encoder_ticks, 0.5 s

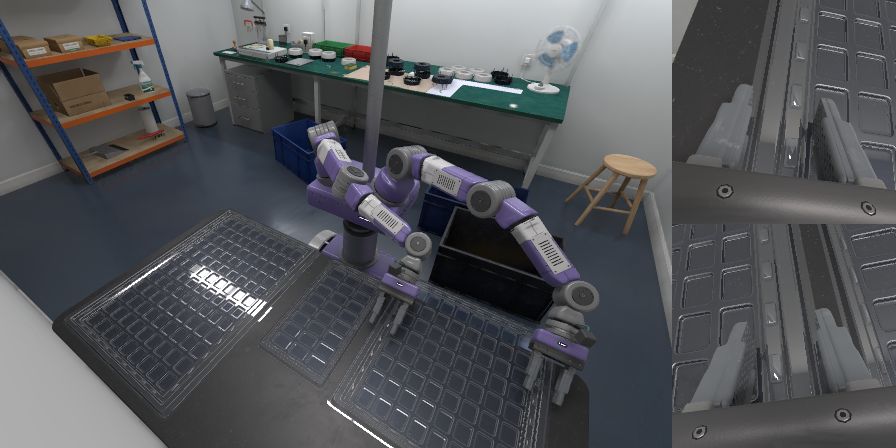R joints -41 102 54 36 50 -72 92, 534 347 25, 83 0 -56, 0 -100 0, 47. L joints 62 58 2 39 52 50 84, 494 711 25, 82 1 -57, 0 -100 -1, 47. Torso joints 65. Camera 985 479 742, -65 -40 -65, -54 84 1
1581,3213,2659,2452,2622,1228,3096,47,2759,2711,2074,2496,2642,2620,3007,47,65

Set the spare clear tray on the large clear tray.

1581,3213,2659,2453,2622,1228,3096,43,2762,2710,2080,2503,2647,2615,2995,43,65
